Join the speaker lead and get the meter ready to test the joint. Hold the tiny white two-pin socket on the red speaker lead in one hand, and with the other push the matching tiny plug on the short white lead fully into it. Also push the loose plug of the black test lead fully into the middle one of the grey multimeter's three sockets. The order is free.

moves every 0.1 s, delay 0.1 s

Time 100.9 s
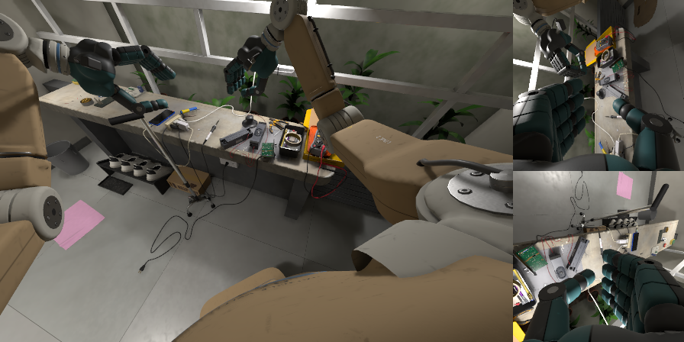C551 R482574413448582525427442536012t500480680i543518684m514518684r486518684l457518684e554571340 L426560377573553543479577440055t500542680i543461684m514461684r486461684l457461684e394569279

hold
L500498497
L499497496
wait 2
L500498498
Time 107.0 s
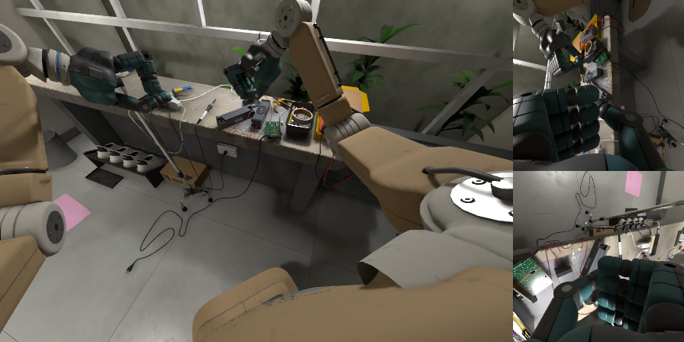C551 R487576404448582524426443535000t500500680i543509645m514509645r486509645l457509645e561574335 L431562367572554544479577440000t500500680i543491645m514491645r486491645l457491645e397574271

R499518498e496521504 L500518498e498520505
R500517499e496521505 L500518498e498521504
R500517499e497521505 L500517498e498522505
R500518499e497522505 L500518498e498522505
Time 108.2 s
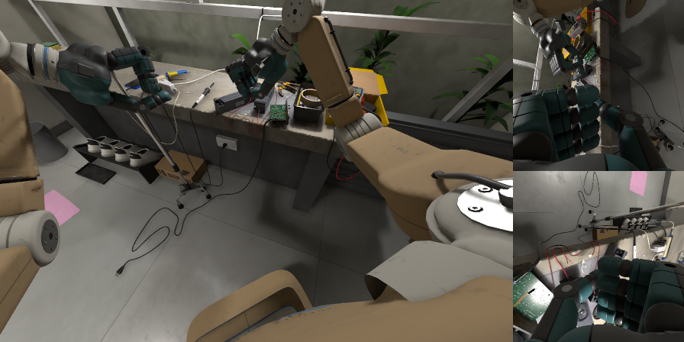C552 R493573397448582524426443535000t500500680i543509645m514509645r486509645l457509645e571573334 L438559359571554545479577440000t500500680i543491645m514491645r486491645l457491645e400575267

hold
R497496501502501502500
R493491503503502505500
R490486505504502507500
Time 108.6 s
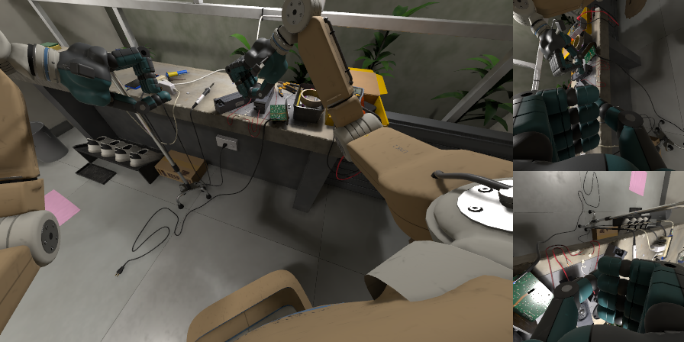C552 R493573397447581525427442535000t500500680i543509645m514509645r486509645l457509645e571573334 L438559360572554545479577440000t500500680i543491645m514491645r486491645l457491645e400575267

R488483506505503509500
R487481507506504510500
R487482507506504510500
R489485506505503509500
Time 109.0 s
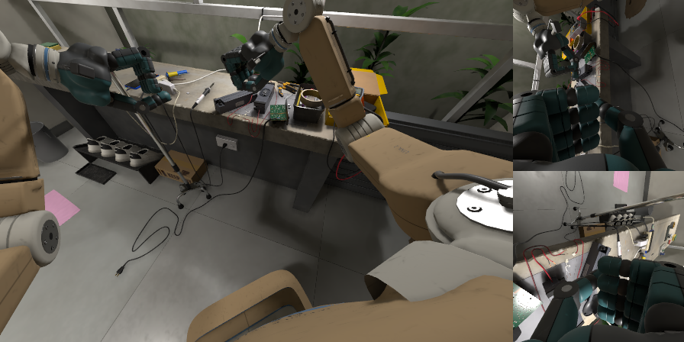C552 R488566401439572532436431534000t500500680i543509645m514509645r486509645l457509645e572574334 L438559360572554544479577440000t500500680i543491645m514491645r486491645l457491645e400575267

R492489504504502507500
R496493501
R498496499
hold
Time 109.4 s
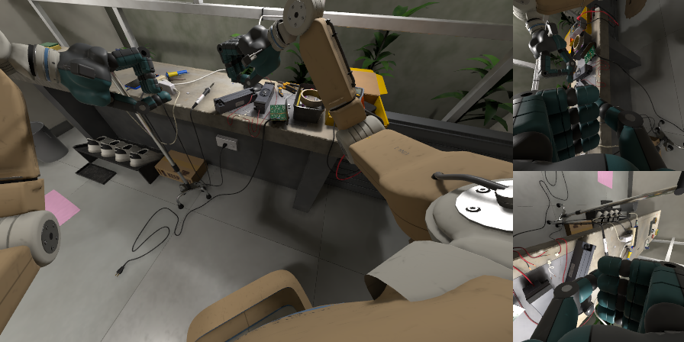C552 R484562403434564538444423532000t500500680i543509645m514509645r486509645l457509645e572575333 L438559360572554544479577440000t500500680i543491645m514491645r486491645l457491645e400575267

hold
Rt500499501i500500501l500500501
Rt500486506i500508513m500508513r500508513l500508513
Rt500458511i500532534m500532534r500532534l500532534
Rt500430507i500564538m500564538r500564538l500564538
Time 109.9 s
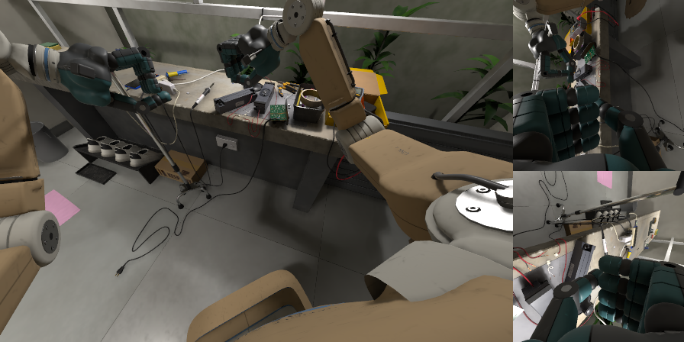C552 R484562403433564538444423531000t500494683i543513653m514513653r486513653l457513653e572575333 L438559360572554544479577440000t500500680i543491645m514491645r486491645l457491645e400575267

Rt500422498i500573523m500573523r500573523l500573523
Rt500443494
Rt500459489
Rt500476491i500510498m500510498r500510498l500510498
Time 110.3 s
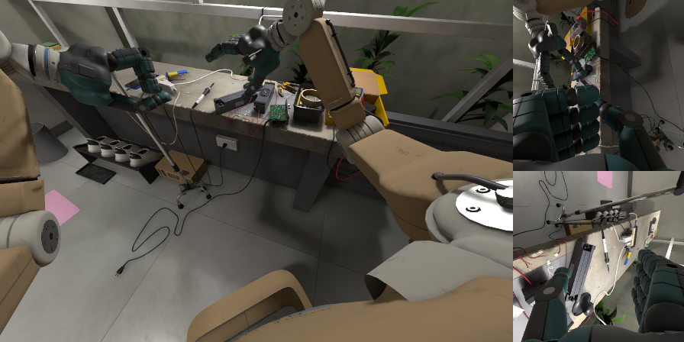C552 R484562403433564538444423531139t500423688i543587685m514587685r486587685l457587685e572575333 L438559360572554544479577440000t500500680i543491645m514491645r486491645l457491645e401575267

Ri500504499m500504499r500504499l500504499
Lt500501501i500500501l500500501
Lt500514506i500492513m500492513r500492513l500492513
Lt500542511i500468534m500468534r500468534l500468534
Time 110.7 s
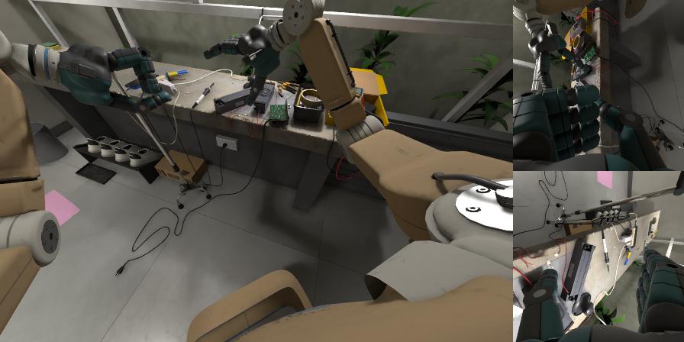C552 R484562403433564538444423531157t500406681i543593684m514593684r486593684l457593684e572575333 L438559360572554544479577440000t500501681i543490646m514490646r486490646l457490646e400575267

Lt500570507i500436538m500436538r500436538l500436538
Lt500580497i500427523m500427523r500427523l500427523
Lt500562492
Lt500542489
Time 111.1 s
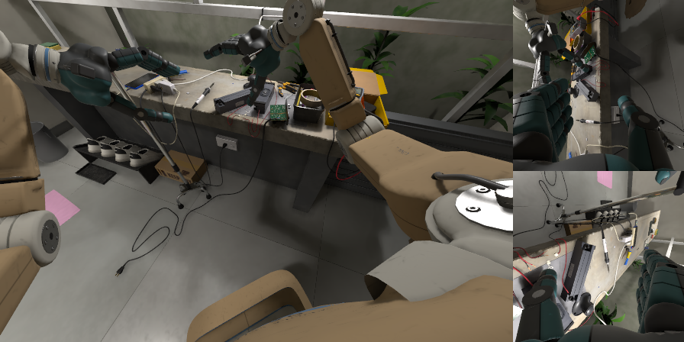C552 R484562403433564538444423531157t500405681i543593684m514593684r486593684l457593684e572575333 L438559360572554544479577440095t500554691i543434686m514434686r486434686l457434686e401575267

Rt500499500 Li500490498m500490498r500490498l500490498
Li500496499m500496499r500496499l500496499
Rt500503500i500497500m500497500r500497500l500497500
R500499499t500509500i500492500m500492500r500492500l500492500
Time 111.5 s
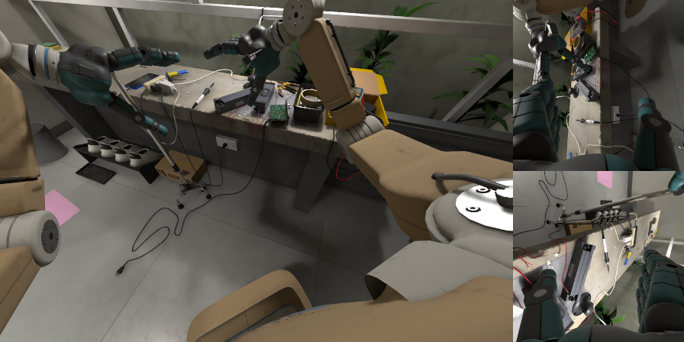C552 R484562403433564538444423531157t500403680i543593684m514593684r486593684l457593684e572575333 L438559360572554544479577440156t500594682i543407684m514407684r486407684l457407684e400575267

R500501499t500512500i500489500m500489500r500489500l500489500
R500503499t500510499i500489499m500489499r500489499l500489499
R500503499t500510499i500490499m500490499r500490499l500490499
R500503499t500510499i500489499m500489499r500489499l500489499
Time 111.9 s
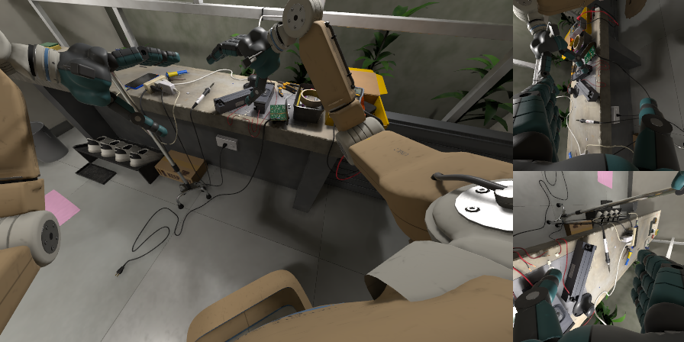C552 R484563403433564538444423532139t500415681i543580684m514580684r486580684l457580684e572575333 L438559360572554544479577440156t500596681i543407684m514407684r486407684l457407684e400575267

R500503499t500511500i500488500m500488500r500488500l500488500
R500504499t500511500i500488500m500488500r500488500l500488500
R500504499t500511499i500489500m500489500r500489500l500489500
R500504499t500511500i500495500m500495500r500495500l500495500
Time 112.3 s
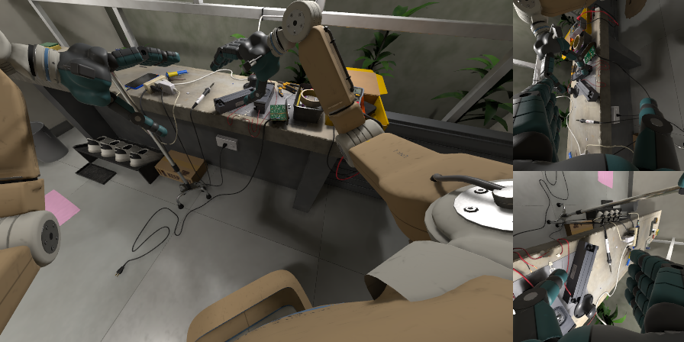C552 R484565403433564538444423531117t500425681i543568683m514568683r486568683l457568683e572577332 L438559360572554544479577440156t500596681i543407684m514407684r486407684l457407684e400575267

R500503499t500501500i500499500m500499500r500499500l500499500
R500503499t500503500i500497500m500497500r500497500l500497500
R500503499t500502500i500498500m500498500r500498500l500498500
R500503499t500502500i500499500m500499500r500499500l500499500
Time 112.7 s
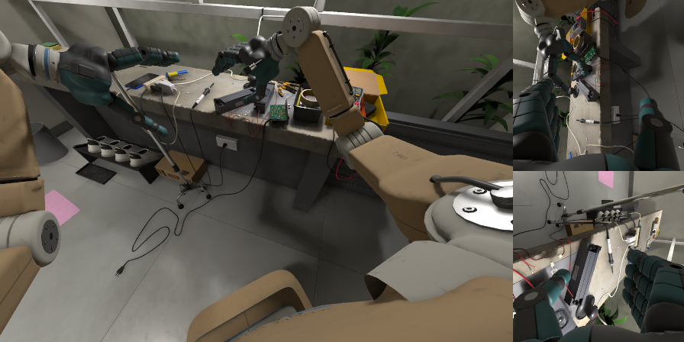C552 R484568404433564538444423531104t500432680i543562683m514562683r486562683l457562683e573578331 L438559360572554544479577440156t500596681i543407684m514407684r486407684l457407684e400575267

R500503499t500505500i500498500m500498500r500498500l500498500
R500504498t500501500i500499500m500499500r500499500l500499500
R500504498t500503500i500498500m500498500r500498500l500498500
R500503499t500501500i500500501m500500501r500500501l500500501
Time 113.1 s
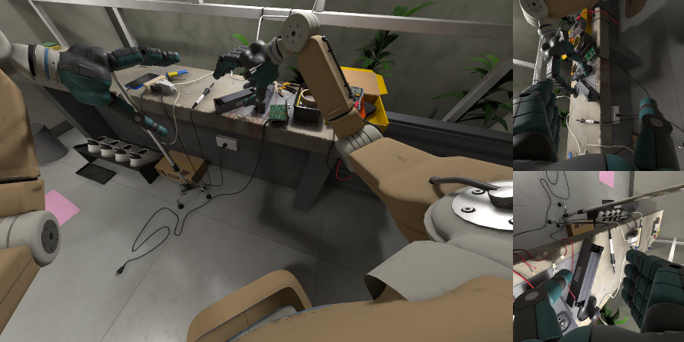C552 R484570403433564538444423532100t500435680i543561683m514561683r486561683l457561683e573580330 L438559360572554544479577440156t500596681i543407684m514407684r486407684l457407684e400575267

R500503499i500500501m500500501r500500501l500500501
R500503499t500501500i500501500m500501500r500501500l500501500
R500503499
R500503499i500500499m500500499r500500499l500500499
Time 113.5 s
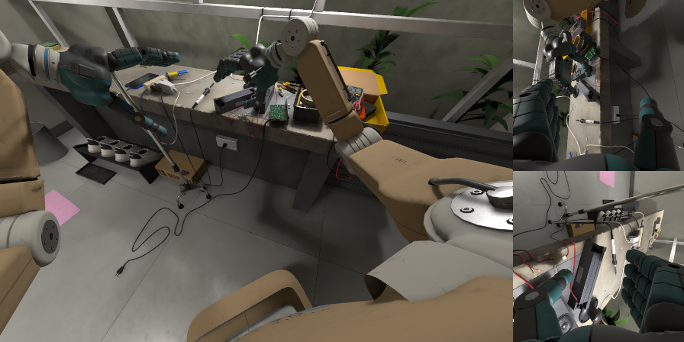C552 R484572404433564538444423531099t500436680i543561684m514561684r486561684l457561684e573581330 L438559360572554544479577440156t500596681i543407684m514407684r486407684l457407684e400575267

R500504499
R500503499
R500501499
hold
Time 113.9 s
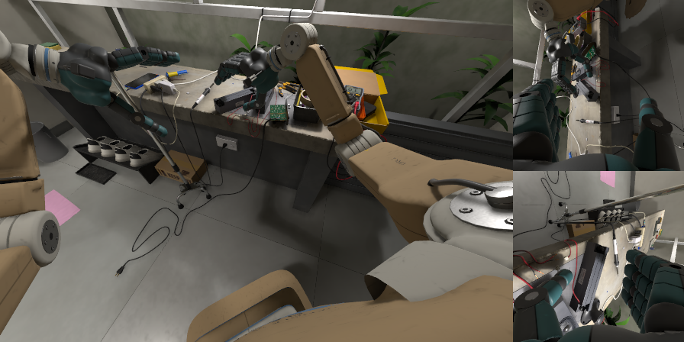C552 R484575404433564538444423532099t500436680i543560683m514560683r486560683l457560683e573582329 L438559360572554544479577440156t500596681i543407684m514407684r486407684l457407684e400575267

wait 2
R501499499
R501500500
R502501501
R502501501
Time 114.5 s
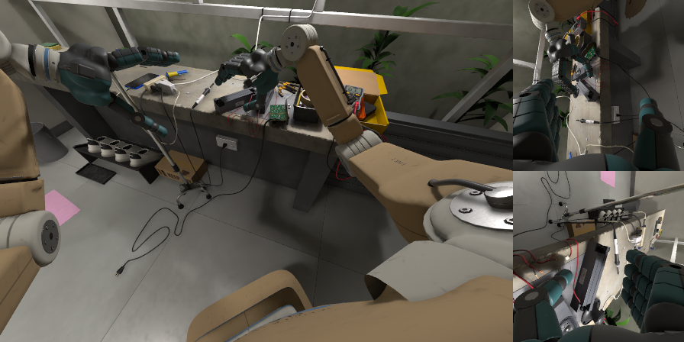C552 R485576404433564538444423531099t500436680i543560683m514560683r486560683l457560683e574583329 L438559360572554544479577440156t500596681i543407684m514407684r486407684l457407684e400575267

R502502500
R501502499
R501501499
R500501499
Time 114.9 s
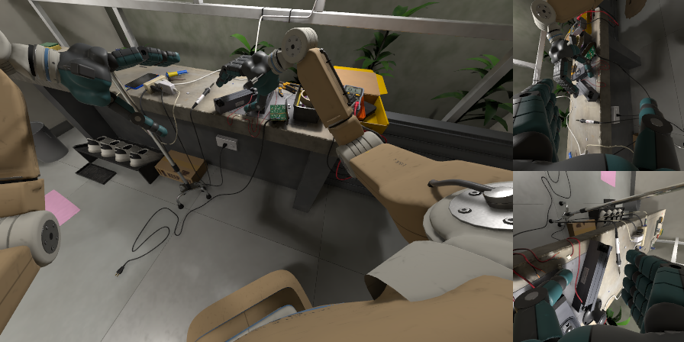C552 R485577405433564538444423531099t500436680i543560683m514560683r486560683l457560683e574583328 L438559360572554544479577440156t500596681i543407684m514407684r486407684l457407684e400575267

hold
R500500499
hold
hold
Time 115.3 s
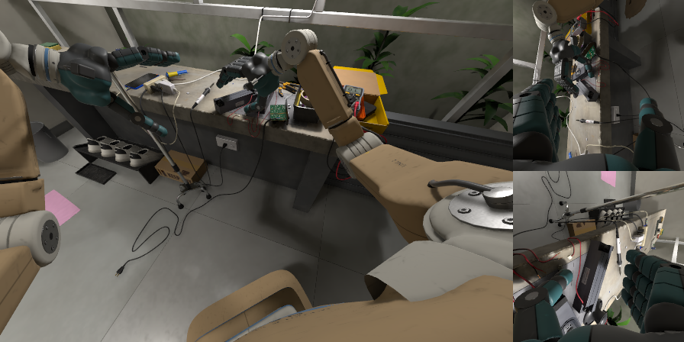C552 R485578405433564538444423532098t500436680i543560683m514560683r486560683l457560683e574583328 L438559360572554544479577440156t500596681i543407684m514407684r486407684l457407684e400575267

hold
hold
hold
hold
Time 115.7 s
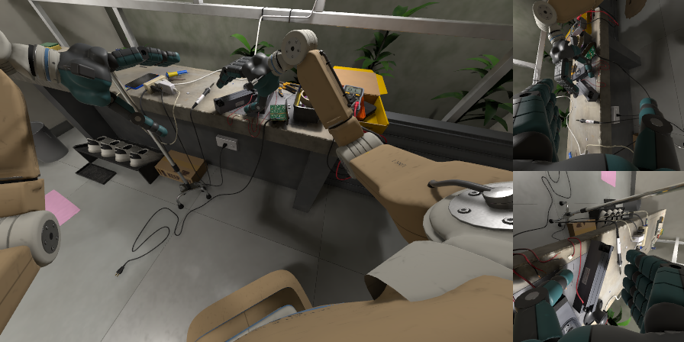C552 R485578405433564538444423532098t500437680i543560683m514560683r486560683l457560683e574584328 L438559360572554544479577440156t500596681i543407684m514407684r486407684l457407684e401575267

hold
R500499499500502500500
R500498499500505500500
R501498499501507500500t500499500
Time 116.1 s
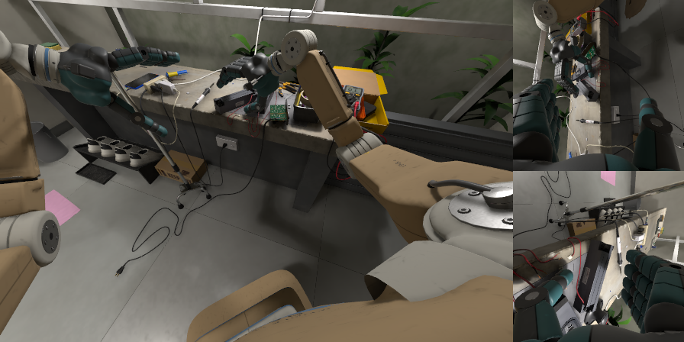C552 R485578405434564539445423533098t500437680i543560683m514560683r486560683l457560683e574584328 L438559360572554544479577440156t500596681i543407684m514407684r486407684l457407684e401575267

R501498500501509500500
R501498500500512500500
R501498500500513500500
R501498500501513500500
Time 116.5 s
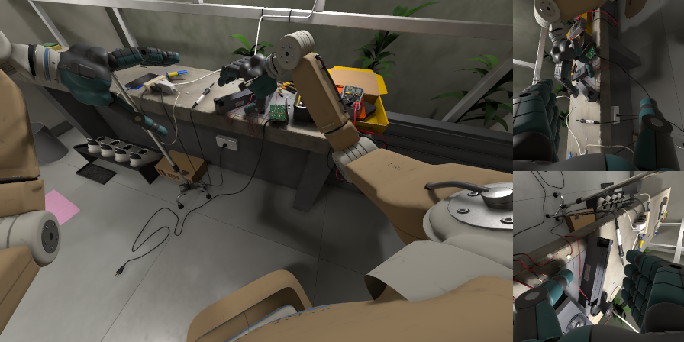C552 R486578406441564549451423541098t500437680i543560683m514560683r486560683l457560683e572586326 L438559360572554544479577440156t500596681i543407684m514407684r486407684l457407684e400575267

R502498501501513500500
R502498500500513500500
R502498500500513499500
R501498500501513499500
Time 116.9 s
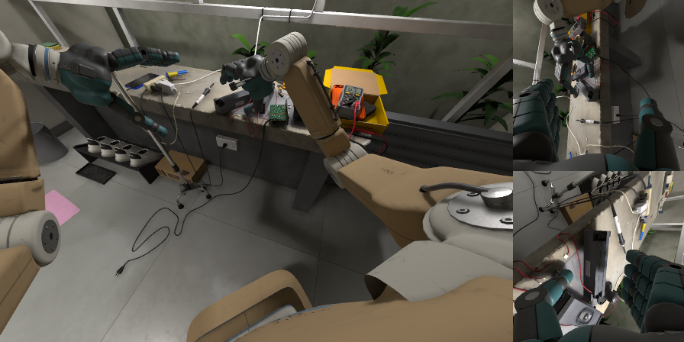C552 R487578406450564558459423549098t500437680i543561683m514561683r486561683l457561683e567590325 L438559360572554544479577440156t500596681i543407684m514407684r486407684l457407684e401575267

R501498500501513500500
R502498500500513500500t500498500
R502498500500513499500
R502498500500513499500
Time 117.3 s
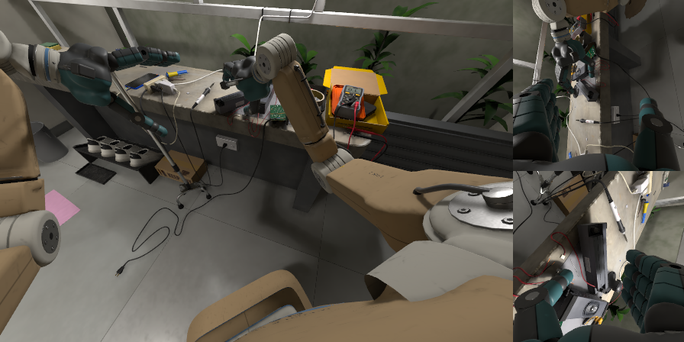C552 R488578407464564568471423557098t500437680i543561683m514561683r486561683l457561683e559593323 L438559360572554544479577440156t500596681i543407684m514407684r486407684l457407684e401575267

R503498499500513500500
R503498499501513500500
R502498499501513499500
R502498499500513499500
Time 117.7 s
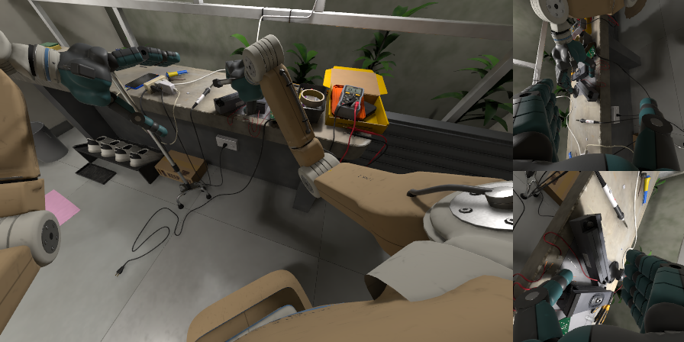C552 R490578408477564574482423561099t500436680i543561683m514561683r486561683l457561683e549595320 L438559360572554544479577440156t500596681i543407684m514407684r486407684l457407684e401575267

R502498499500513499500
R503498499500514500500
R503498499501514500500
R503498499501513499500
